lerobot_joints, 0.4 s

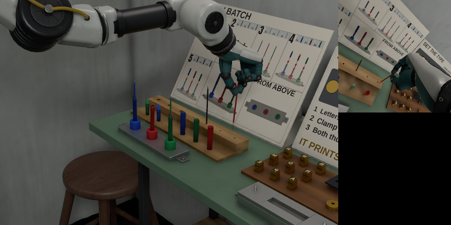R joints 31 38 54 34 -49 -5, 549 -593 152, 8 -3 -100, 95 -30 9, 0, tips 16 42 120, 18 57 123, 6 44 74, -10 40 66, -21 39 60. Torso joints 436. Base. Camera -444 -1088 579, 75 52 -40, 57 -82 0
{"j1.pos": 31.5, "j2.pos": 37.8, "j3.pos": 54.1, "j4.pos": 34.2, "j5.pos": -49.4, "j6.pos": -4.6, "grip.pos": 0, "thumb_x.pos": 16.2, "thumb_y.pos": 41.6, "thumb_z.pos": 120.4, "index_x.pos": 18.4, "index_y.pos": 57.5, "index_z.pos": 123.2, "middle_x.pos": 6.3, "middle_y.pos": 43.6, "middle_z.pos": 74.3, "ring_x.pos": -9.9, "ring_y.pos": 40.1, "ring_z.pos": 66.0, "little_x.pos": -21.0, "little_y.pos": 39.3, "little_z.pos": 59.5, "t1.pos": 436.1, "forward.pos": 0.0, "left.pos": 0.0, "turn_left.pos": 0.0}

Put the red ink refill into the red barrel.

{"j1.pos": 29.6, "j2.pos": 35.0, "j3.pos": 70.2, "j4.pos": 27.8, "j5.pos": -73.1, "j6.pos": 5.7, "grip.pos": 0, "thumb_x.pos": 17.0, "thumb_y.pos": 44.2, "thumb_z.pos": 119.4, "index_x.pos": 18.6, "index_y.pos": 55.5, "index_z.pos": 122.5, "middle_x.pos": 6.3, "middle_y.pos": 43.5, "middle_z.pos": 74.1, "ring_x.pos": -10.5, "ring_y.pos": 40.3, "ring_z.pos": 65.4, "little_x.pos": -20.9, "little_y.pos": 39.7, "little_z.pos": 59.1, "t1.pos": 436.1, "forward.pos": 0.0, "left.pos": 0.0, "turn_left.pos": 0.0}
